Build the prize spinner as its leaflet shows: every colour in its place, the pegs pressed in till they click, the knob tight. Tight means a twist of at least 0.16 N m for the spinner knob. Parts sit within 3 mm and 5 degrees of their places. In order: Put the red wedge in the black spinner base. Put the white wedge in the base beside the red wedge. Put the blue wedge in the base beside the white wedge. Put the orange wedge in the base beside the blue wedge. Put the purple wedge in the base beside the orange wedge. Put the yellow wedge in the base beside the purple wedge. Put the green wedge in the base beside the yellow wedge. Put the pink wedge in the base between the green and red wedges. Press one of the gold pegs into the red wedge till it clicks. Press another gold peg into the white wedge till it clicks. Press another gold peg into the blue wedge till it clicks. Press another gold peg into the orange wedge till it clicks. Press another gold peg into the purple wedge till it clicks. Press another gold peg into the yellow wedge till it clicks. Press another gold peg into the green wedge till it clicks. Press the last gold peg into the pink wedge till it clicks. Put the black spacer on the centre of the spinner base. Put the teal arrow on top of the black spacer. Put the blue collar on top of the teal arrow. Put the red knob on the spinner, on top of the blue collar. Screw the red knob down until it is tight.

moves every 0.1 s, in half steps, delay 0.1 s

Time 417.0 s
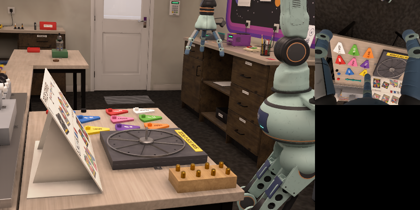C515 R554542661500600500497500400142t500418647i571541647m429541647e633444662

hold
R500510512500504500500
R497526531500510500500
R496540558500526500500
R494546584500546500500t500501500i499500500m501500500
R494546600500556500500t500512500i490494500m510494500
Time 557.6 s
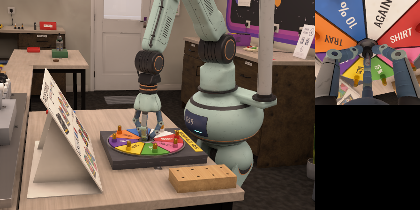C515 R498605567500600500576500434022t500480646i517509646m484508646e523467602

Ri501501500m499501500
R500484500t500490500i509506500m490506500
R500458500i510506500m490507500
R491442508
R471442518t500497501i504502501
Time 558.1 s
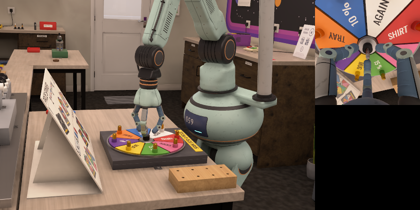C515 R497600567500600500576500434039t500471646i524514646m477513646e525464604

R442454535m498501501
R413470554
R393484567502502499500
R388494570
R386498571
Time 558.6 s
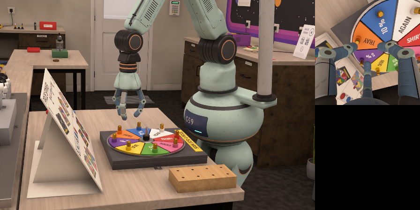C515 R477589581500600500575499434048t500468647i528516647m472516647e523461614

R388502570501502502500
R388506570
R389510572
R387514573
R390516569501502502500
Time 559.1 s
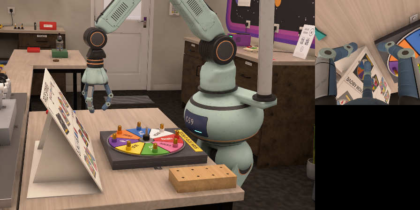C515 R446590600501600500574499433048t500468647i528516647m472516647e507468621

R388520570
R388526570
R391534566
R394542564499502503500
R408542557
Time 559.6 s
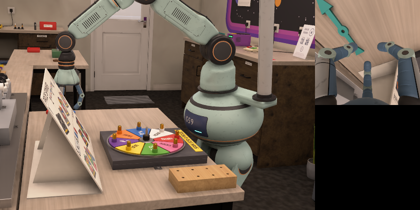C515 R417597619501600500574499433048t500468647i528516647m472516647e490485629

R431536544
R457524526
R483512510
hold
hold
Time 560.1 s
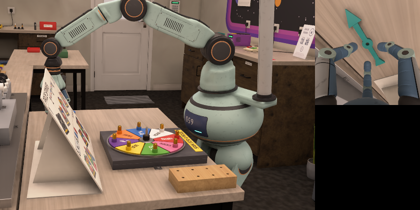C515 R404604627500600500573500432048t500468647i528516647m472516647e480500634

hold
hold
R497520499
R496540500
R496548500
R497542499t500507500i494497500m506497500
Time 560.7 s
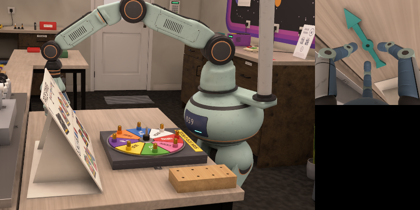C515 R403608627500600500573500432048t500468647i528516647m472516647e479503634

R500532500t500513500i489494500m511494500
R500518500t500512500i489494500m511494500
R500508500t500504498i494497498m506496498
Rt500506497i490494495m509495496
Rt500509495i485491492m513494493
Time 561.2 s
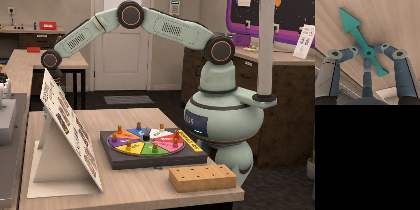C515 R403615627500600500573500432028t500479647i520512648m481511648e477508634

hold
Rm512497494
hold
R500496500m512498495
R502472499
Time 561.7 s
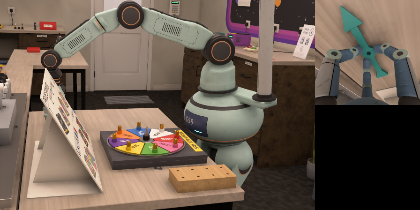C515 R403615627500600500573500432025t500481645i520511646m482508645e477508634

R505440497
R515406489500498500500
R529386482500496500500
R549388468500492500500
R569402456501490497500m512499495
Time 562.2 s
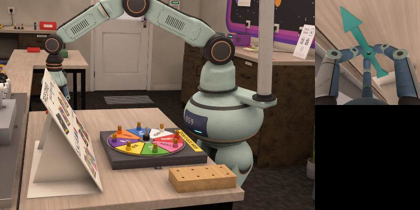C515 R406596625499600500574501433025t500481645i520511646m482509645e483494633

R589424445501488497500
R600444437499488498500
R606460431499486498500
R608472430501486497500
R612484430501486497500
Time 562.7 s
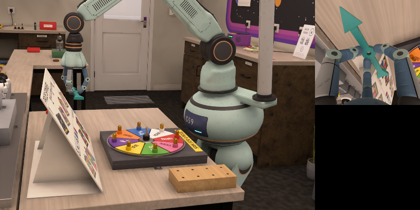C515 R430577610499600500581501442025t500481645i520511646m483509645e503470627

R614492429499486498500t500506498
R613496427499484498500
R613502427499484498500m513500496
R612508430501486497500
R612512430501486497500
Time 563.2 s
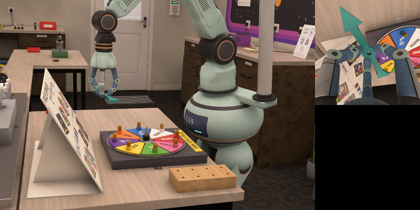C515 R460575591499600500589501453025t500481645i520511646m483509645e521459622

R609516429499486498500
R608524430499486498500
R602538436499486498500
R588548444499488498500
R557554463499492498500
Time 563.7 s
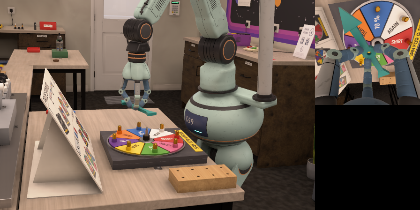C515 R489581572499600500594501466025t500482645i520511647m483510646e531456615

R524550486t501504498i484492492m512499495
R503532498
R500510500
R500502500
hold
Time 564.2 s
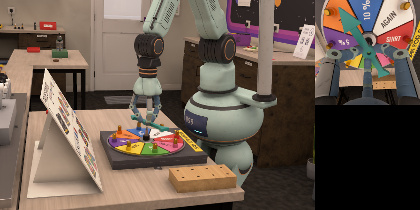C515 R497591567500600500595500469025t500481645i521511647m483510646e529460609

hold
hold
R500500500502504499500
R499500498503508498500
R497506499502508499500t501504498i483493491
